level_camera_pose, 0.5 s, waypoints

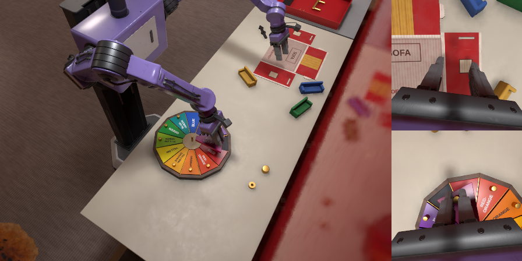R 96 917 548, 34 91 -22, -53 -1 -85, 12. L 427 920 1038, 33 90 -28, -65 0 -76, 48. Base. Camera 1029, 0 84 54, 100 0 0
R524729387534591478447499415012 L607730510533590472435500424048 B500500500

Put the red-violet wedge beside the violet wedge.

R531740397539591486466500406000 L609730548528590468424501435048
